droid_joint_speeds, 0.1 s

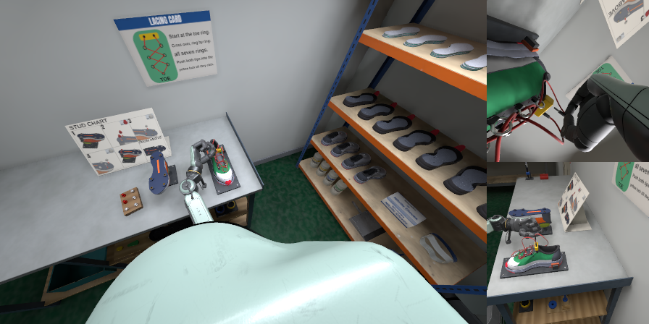R joints -2 5 91 -95 -41 -5, 673 -176 188, 23 -96 16, 97 24 3, 0, tips 21 49 129, 25 64 131, 8 52 81, -13 50 72. Torso joints 712. Base. Camera 94 -35 822, 51 -28 -81, -48 -88 0

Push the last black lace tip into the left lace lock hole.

[0.00, -0.01, 0.01, 0.00, 0.00, 0.00, 1.00, 0.000, 0.000, 0.000, 0.000, 0.000, 0.000, 0.000, 0.000, 0.013, 0.000, 0.000, 0.000, 0.000, 0.000, 0.000, 0.00]
